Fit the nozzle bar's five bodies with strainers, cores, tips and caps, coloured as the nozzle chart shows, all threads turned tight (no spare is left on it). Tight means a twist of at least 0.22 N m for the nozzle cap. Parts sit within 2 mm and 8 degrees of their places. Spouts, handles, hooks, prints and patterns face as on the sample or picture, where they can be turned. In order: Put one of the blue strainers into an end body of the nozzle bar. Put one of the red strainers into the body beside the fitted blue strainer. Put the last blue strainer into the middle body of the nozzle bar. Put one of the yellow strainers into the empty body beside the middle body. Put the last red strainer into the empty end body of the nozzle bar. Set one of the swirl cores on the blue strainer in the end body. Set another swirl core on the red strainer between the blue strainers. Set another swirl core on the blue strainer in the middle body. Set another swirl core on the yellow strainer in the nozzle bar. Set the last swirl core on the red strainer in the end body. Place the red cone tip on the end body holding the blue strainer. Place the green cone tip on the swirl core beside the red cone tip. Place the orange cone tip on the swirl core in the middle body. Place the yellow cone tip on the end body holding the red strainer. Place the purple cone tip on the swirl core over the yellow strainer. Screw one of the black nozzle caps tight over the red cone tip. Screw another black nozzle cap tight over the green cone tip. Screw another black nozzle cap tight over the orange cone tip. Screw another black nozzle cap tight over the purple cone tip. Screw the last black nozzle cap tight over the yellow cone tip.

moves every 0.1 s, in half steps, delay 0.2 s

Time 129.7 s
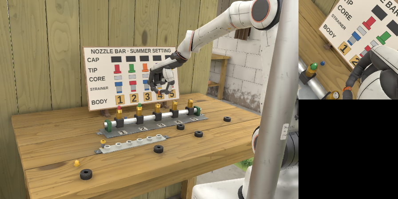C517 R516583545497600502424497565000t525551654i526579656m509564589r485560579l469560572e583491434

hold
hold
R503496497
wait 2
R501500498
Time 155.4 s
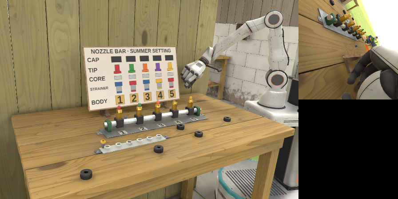C517 R560605656452588506456482412011t524544655i525589656m509562606r486557594l470555585e680491658

R414530487508514506500
R420512474504508506500
R431500468
R441494466498500506500
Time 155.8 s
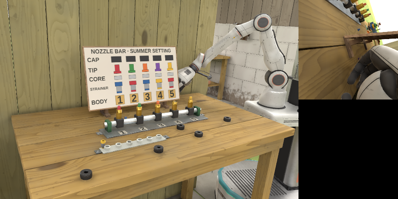C517 R542614655453587516448488415011t524544655i525589656m509562606r486557594l470555585e666496658

R443492465
R445492466498496504500
R448492465499494502500
R450492464497494501500
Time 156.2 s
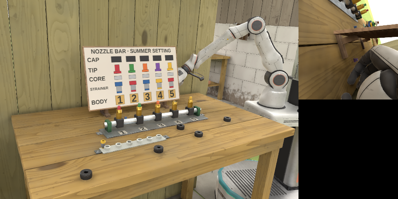C517 R530613649451586515449486415011t524544655i525589656m509562606r486557594l470555585e659499657

R451490462497494501500
R454492465499494502500
R454492465499492502500
R454494470500494500500
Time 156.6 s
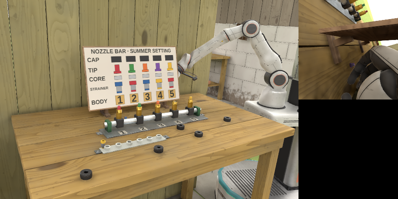C517 R517613640451586512453486413011t524544655i525589656m509562606r486557594l470555585e649506655

R454494470498494499500
R459496469498496499500
R458496471501496498500
R458498471503496499500
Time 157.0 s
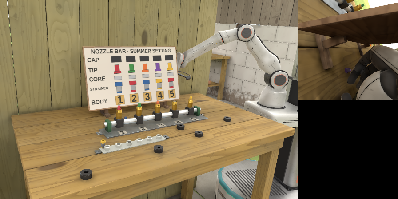C517 R507612633452587510456486411011t524544655i525589656m509562606r486557594l470555585e641512654

R459500474503498499500
R466502479503498499500
R475502483501498498500
R487500490
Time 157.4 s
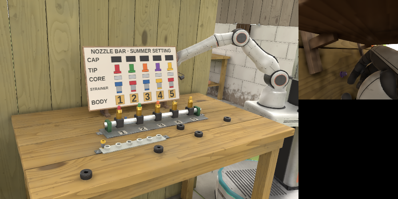C517 R499613628454588511458489410011t524544655i525589656m509562606r486557594l470555585e636518652

hold
hold
hold
R496502494500498500500
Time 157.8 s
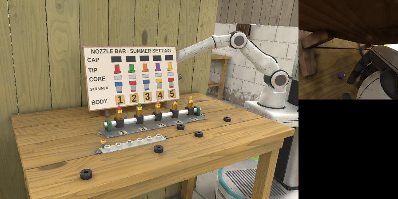C517 R496613626455589510458489410011t524544655i525589656m509562606r486557594l470555585e633522651

R488504486500494500500
R484504480499494497500
R484502480499494497500
R487504479498494495500
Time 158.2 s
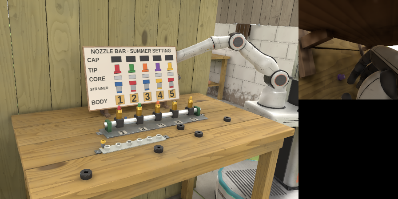C517 R494614624455589509461490408011t524544655i525589656m509562606r486557594l470555585e630525650

R489506480498496495500
R492506483499498493500
R497506486499498493500
R500508489499498493500
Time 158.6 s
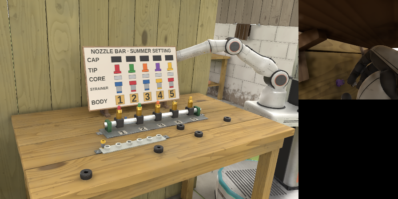C517 R492616620459591507463490407011t524544655i525589656m509562606r486557594l470555585e627530649

R504508491499500491500
R505508493499500491500
R506504496499500493500
R507504499499500493500
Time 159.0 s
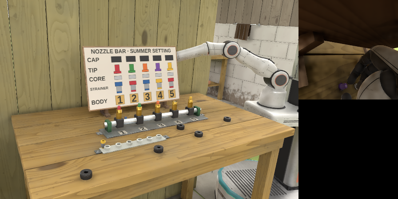C517 R492618617465593506464492407011t524544655i525589656m509562606r486557594l470555585e624536648

R505502498498500495500
R505504498500500496500
R505502498
hold
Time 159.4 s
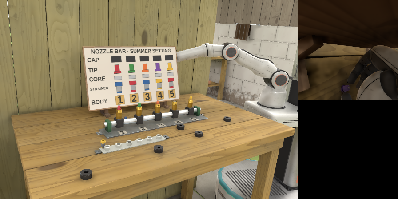C517 R493619616469595505463493407011t524544655i525589656m509562606r486557594l470555585e622539648

hold
hold
Rt500506500i500495500
hold
hold
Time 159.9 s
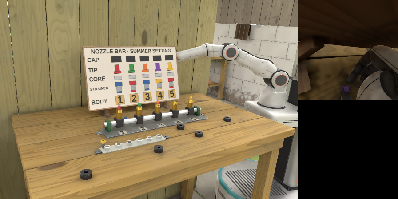C517 R493620616470595506463494407011t524544655i525589656m509562606r486557594l470555585e622539648

Rt500502500i500495500
Rt500502500
Rt500502500i501495500
Rt500503500i501495500
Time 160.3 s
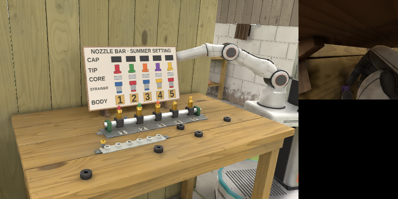C517 R493620616470595505463494407003t524549655i525584657m509562606r486557594l470555585e622539648

Rt500500499i500499499m499500499
Rt500502498i500497498m500500497r500500497l501501498
Rt501505497i501495497m500499495r500500496l501501496
Rm500500495r500500496
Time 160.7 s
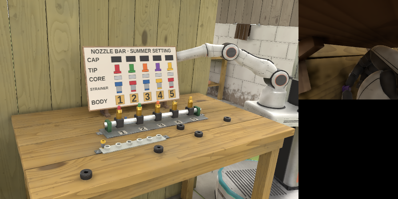C517 R493620616470595506463494407000t524550655i526581657m509562605r486557594l470555585e622539648

Rt501507498i501494498m500500495r500500496l501501496
Rm500500495r500500496l501501496
Ri501494497m500500496r500500496
Rm500500496r499501496l500501497
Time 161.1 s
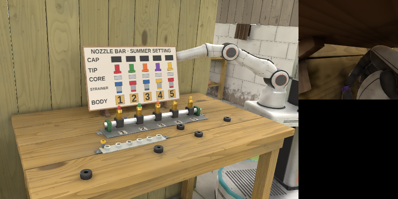C517 R493620616470595505463494407000t524550654i526581657m509562600r486557589l470556580e622539648

Rm500500496r499501496l500501497
hold
Rm500500496r500501496l500501497
hold
